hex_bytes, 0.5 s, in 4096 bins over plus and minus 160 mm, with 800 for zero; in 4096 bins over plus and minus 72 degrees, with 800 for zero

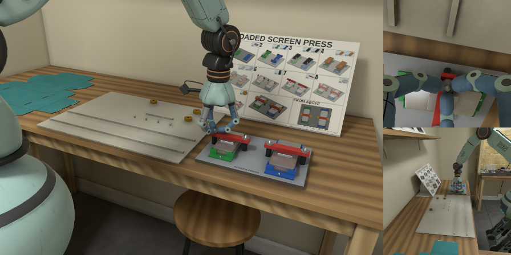R 75 374 775, 1 100 1, 69 -1 72, 14, tips 0 -15 132, 13 7 133, -12 7 133. Base. Camera 424, 1 42 91, 100 -3 0

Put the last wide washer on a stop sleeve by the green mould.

7FF7F9803800800800E2F8007CB81085B8348267A6833828800800800
